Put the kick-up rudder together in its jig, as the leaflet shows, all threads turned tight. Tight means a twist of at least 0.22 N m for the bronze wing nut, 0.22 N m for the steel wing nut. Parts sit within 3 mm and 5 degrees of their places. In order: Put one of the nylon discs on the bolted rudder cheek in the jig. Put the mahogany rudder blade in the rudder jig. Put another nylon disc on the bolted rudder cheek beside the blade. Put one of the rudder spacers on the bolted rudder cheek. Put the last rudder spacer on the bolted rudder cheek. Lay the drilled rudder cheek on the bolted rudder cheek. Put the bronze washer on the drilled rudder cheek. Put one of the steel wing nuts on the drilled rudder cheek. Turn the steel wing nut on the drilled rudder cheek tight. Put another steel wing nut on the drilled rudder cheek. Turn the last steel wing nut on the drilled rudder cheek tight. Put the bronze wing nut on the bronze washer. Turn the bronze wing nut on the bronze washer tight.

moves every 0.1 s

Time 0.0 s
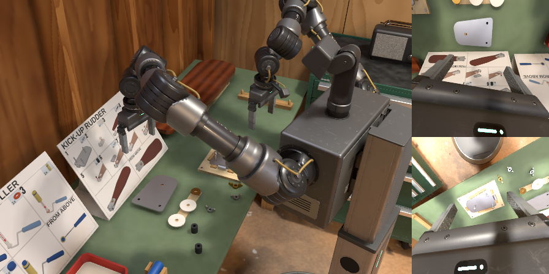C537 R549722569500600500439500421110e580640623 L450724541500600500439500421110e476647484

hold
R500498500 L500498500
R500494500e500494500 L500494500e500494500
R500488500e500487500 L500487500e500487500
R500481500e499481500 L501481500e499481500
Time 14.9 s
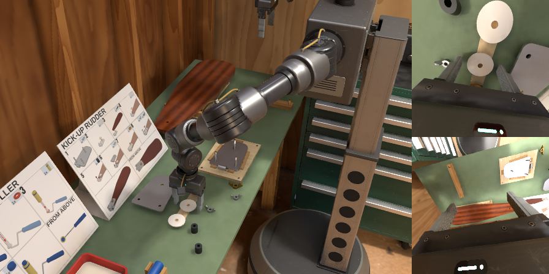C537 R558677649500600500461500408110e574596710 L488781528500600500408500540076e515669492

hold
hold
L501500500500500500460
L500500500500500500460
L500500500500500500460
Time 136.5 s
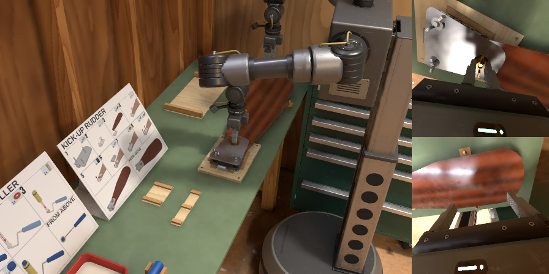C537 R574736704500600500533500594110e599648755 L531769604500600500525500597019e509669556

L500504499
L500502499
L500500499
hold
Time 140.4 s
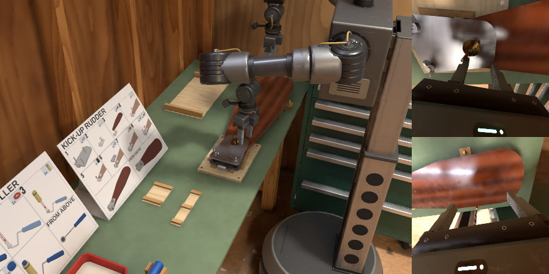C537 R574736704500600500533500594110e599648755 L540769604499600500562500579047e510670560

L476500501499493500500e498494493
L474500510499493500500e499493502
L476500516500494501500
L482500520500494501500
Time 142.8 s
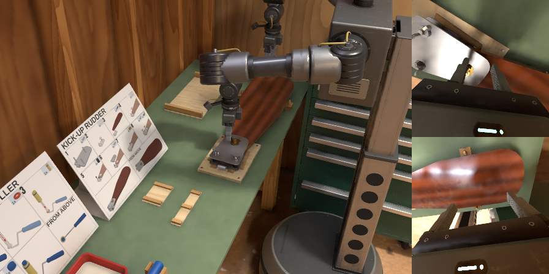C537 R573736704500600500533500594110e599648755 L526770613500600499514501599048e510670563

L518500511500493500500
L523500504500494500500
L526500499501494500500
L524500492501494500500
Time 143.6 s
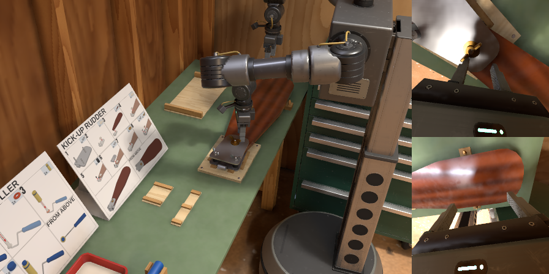C537 R574736704500600500533500594110e600648755 L537770609500600500496500600047e511673562

L481500485499494500500
L474500491500493500500
L471500497500493500500
L474500504500494500500e499494498
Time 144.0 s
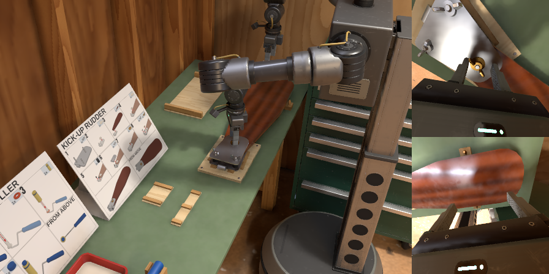C537 R574736704500600500533500594110e599648755 L529770605500600500487500599048e510672555

L480500511500494500500
L489500517500494500500
L496500521500494500500
L504500520500494501500
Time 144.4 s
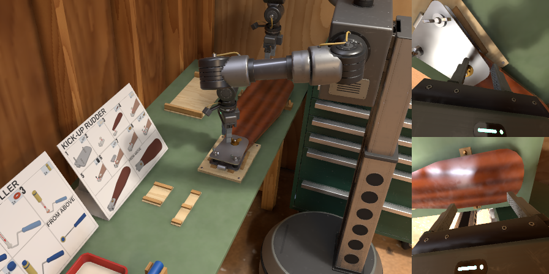C537 R574736704500600500533500594110e599648755 L523770610500600499479501598048e510672559

L513500517500494501500
L521500511500494500500
L525500507500493500500
L524500501500493500500
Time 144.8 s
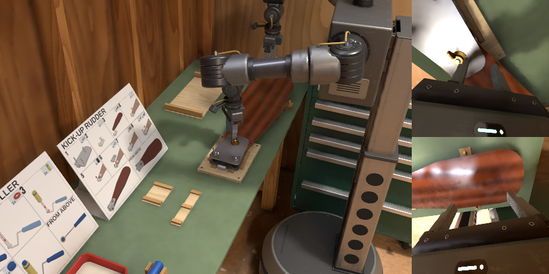C537 R573736704500600500533500594110e599648755 L529770615500600499470501596047e511674565

L520500492500493500500
L513500484500494499500
L506501479500494499500
L497501478500494499500
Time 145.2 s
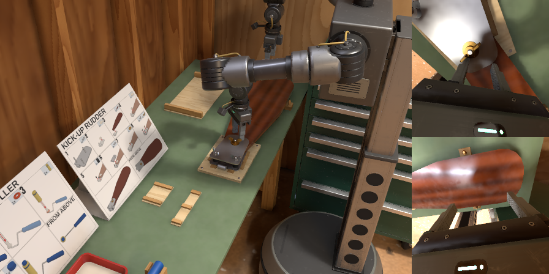C537 R574736704500600500533500594110e599648755 L535770611500600499462501593047e511675562

L487501480500493500500
L485500484500495500500
L492500487500497500500
L499500490
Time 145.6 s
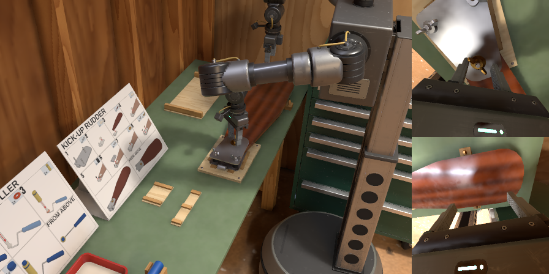C537 R574736704500600500533500594110e599648755 L531770604500600499456500590048e510675554

L502500495
hold
hold
hold
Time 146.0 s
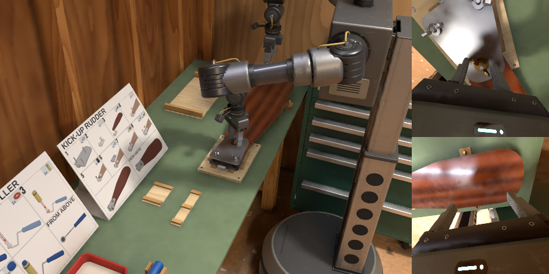C537 R574736704500600500533500594110e599648755 L531770603500600500456500590048e510675553

L500500500500500500460
L500500500500500500460
L500500500500500500460
L500500500500500500467
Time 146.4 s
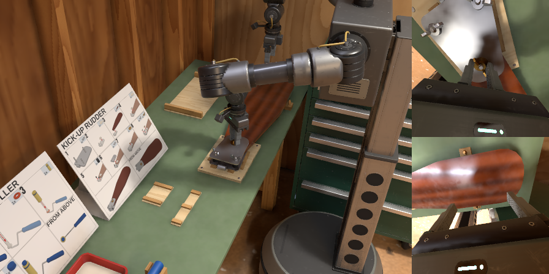C537 R574736704500600500533500594110e599648755 L531770603500600500456500590021e510675553

hold
hold
L501500499499511500500e499495504
L501500499499530500500
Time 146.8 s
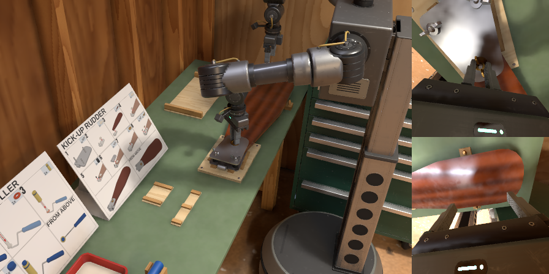C537 R574736704500600500533500594110e599648755 L531770604500600500459500591019e510674554

L500500499500546500500
L498500500500552500500
L496500500500552500500e499490506
L494500501500552500500
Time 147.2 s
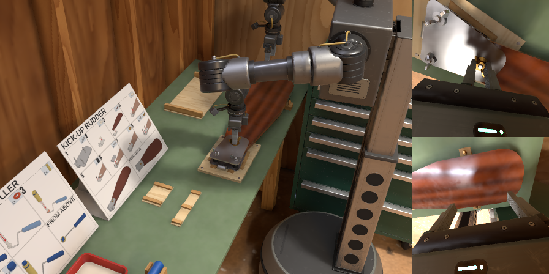C537 R574736704500600500533500594110e599648755 L531770604500600500524500597019e510672555

L494500501500552501500
L495500501500553501500
L496500500500550501500
L496500500500544501500
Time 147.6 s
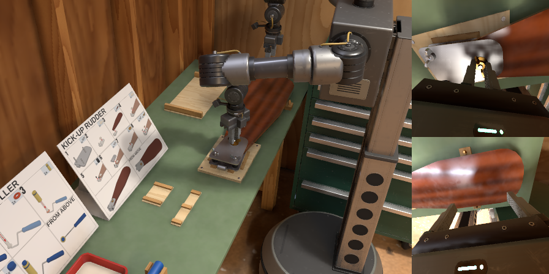C537 R574736704500600500533500594110e599648755 L530770604500600500580500559019e509669557

L496500500500536501500e500491506
L496500500500528501500
L496500500500520501500
L496500500500515501500
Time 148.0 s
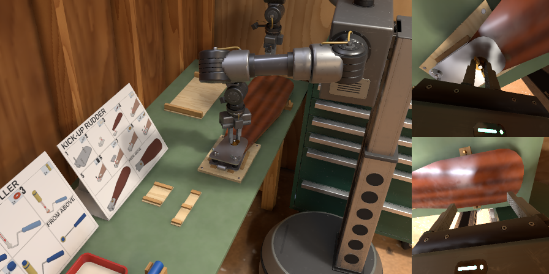C537 R574736704500600500533500594110e599648755 L530770604500600500597500524019e509666558

L495500500500510501500
L495500500500506501500
L495500500500504501500
hold
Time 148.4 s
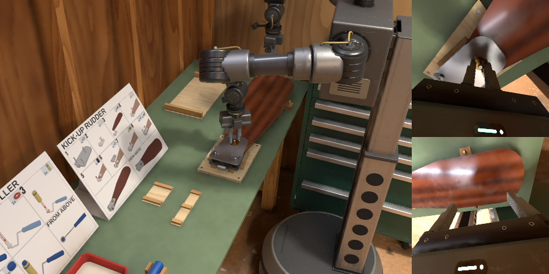C537 R574736704500600500533500594110e599648755 L531770604501600500599499516019e509666558

L495500500500503502500
hold
hold
L495500501500502501500
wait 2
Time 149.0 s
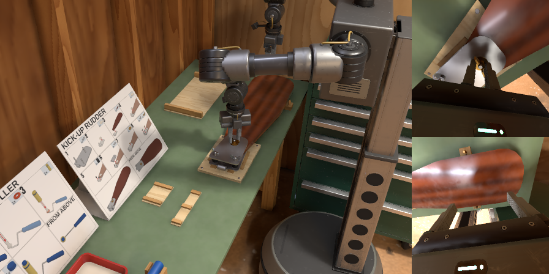C537 R574736704500600500533500594110e599648755 L530770604501600500599499515019e509666558

hold
L499501500500500500500
hold
hold
hold
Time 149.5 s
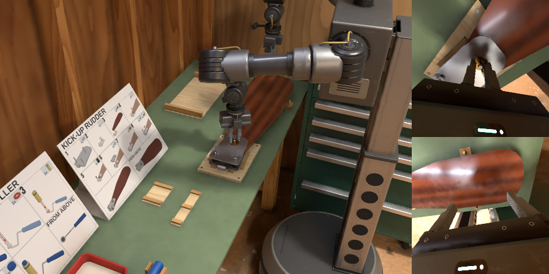C537 R574736704500600500533500594110e599648755 L531770604501600500599499515019e509666558

L500500500500500500500
hold
hold
hold
L500500500500501500523
